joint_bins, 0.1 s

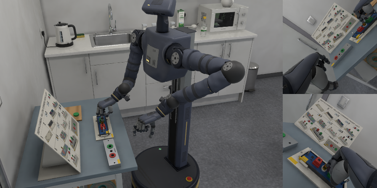R joints 12 10 -54 114 -29 -80 60, 465 2 56, 32 6 -95, 95 -8 31, 0, tips 21 44 81, 17 47 124, 6 43 74, -10 40 66, -22 38 60. L joints 13 100 -58 141 -15 -36 86, 379 329 122, 31 10 -94, -90 36 -26, 43, tips 15 -7 124, 15 -86 125, 6 -43 75, -10 -40 66, -21 -39 60. Torso joints 744. Base. Camera 873 1213 897, -43 -77 -48, -87 50 -2

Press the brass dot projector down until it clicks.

128 128 127 126 127 129 129 0 128 128 128 128 128 128 128 128 128 128 128 128 128 128 128 128 128 128 128 128 128 128 113 128 128 128 128 128 128 128 128 128 128 128 128 128 128 128 128 128 128 128
